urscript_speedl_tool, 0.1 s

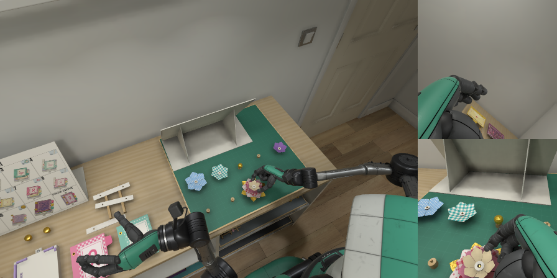R 180 932 445, -59 77 -24, -38 0 93, 25, tips 15 18 124, 15 73 125, 6 43 70, -10 41 62, -22 39 56. L -261 582 147, -91 14 38, 40 16 90, 96, tips 15 12 123, 21 -106 124, 4 -106 125, -13 -107 122, -28 -104 102. Base. Camera 1829, -2 81 59, 100 2 0

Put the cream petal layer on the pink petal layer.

speedl(in_tool([0.000, 0.000, 0.000, 0.00, 0.00, 0.00]), a=5) # right
rq_move(192) # right
set_thumb([0.000, -0.021, 0.000]) # right
set_index([0.000, 0.020, 0.000]) # right
set_middle([0.000, 0.000, 0.000]) # right
set_ring([0.000, 0.000, 0.000]) # right
set_little([0.000, 0.000, 0.000]) # right
speedl(in_tool([0.000, 0.000, 0.000, 0.00, 0.00, 0.00]), a=5) # left
rq_move(0) # left
set_thumb([0.000, 0.000, 0.000]) # left
set_index([0.000, 0.000, 0.000]) # left
set_middle([0.000, 0.000, 0.000]) # left
set_ring([0.000, 0.000, 0.000]) # left
set_little([0.000, 0.000, 0.000]) # left
set_base([0.000, 0.000, 0.00])
